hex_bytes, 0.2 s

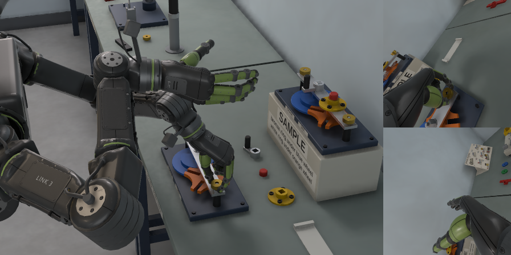R 66 544 1071, 75 -4 66, 65 21 -73, 96, tips 15 -12 123, 21 106 124, 4 106 125, -13 107 122, -28 104 102. L 48 944 1208, 0 100 0, -97 0 25, 4, tips 0 -33 125, 28 -60 125, 6 -44 70, -10 -42 62, -22 -41 56. Base. Camera 1027, -1 54 84, 100 1 0

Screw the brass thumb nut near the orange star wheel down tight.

7FE802805800800800000800800800800800800800800800800800800800800800800800800800800800F3B7D58267F382D7DF7FF800800800800800800800800800800800800
